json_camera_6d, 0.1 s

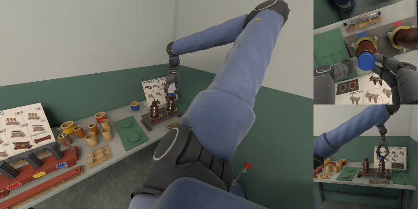R 129 -95 913, -1 84 54, -98 11 -19, 32, tips 0 -29 176, 15 26 178, -15 25 178. Base. Head -68 32. Camera 642, 0 -85 -53
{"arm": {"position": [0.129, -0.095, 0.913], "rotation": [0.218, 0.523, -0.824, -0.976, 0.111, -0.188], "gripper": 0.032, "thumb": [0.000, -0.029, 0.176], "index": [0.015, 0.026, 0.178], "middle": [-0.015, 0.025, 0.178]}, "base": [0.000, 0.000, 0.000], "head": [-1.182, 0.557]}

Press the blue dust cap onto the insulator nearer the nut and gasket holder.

{"arm": {"position": [0.129, -0.091, 0.916], "rotation": [0.218, 0.523, -0.824, -0.976, 0.111, -0.188], "gripper": 0.017, "thumb": [0.000, -0.010, 0.170], "index": [0.015, 0.011, 0.173], "middle": [-0.015, 0.012, 0.173]}, "base": [0.000, 0.000, 0.000], "head": [-1.180, 0.558]}
